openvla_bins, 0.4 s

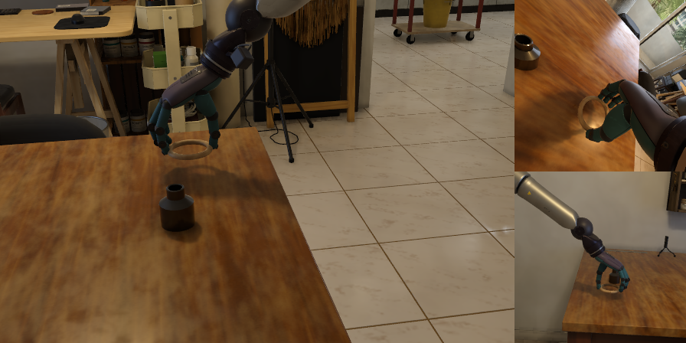R -121 -48 1000, 1 90 44, -98 9 -17, 67, tips 16 2 124, 21 84 126, 4 84 126, -12 78 122, -27 80 109. Camera 1227, -2 -91 -42

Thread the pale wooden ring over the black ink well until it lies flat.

129 132 75 128 128 128 139 128 128 128 128 128 128 128 128 128 128 128 128 128 128 128
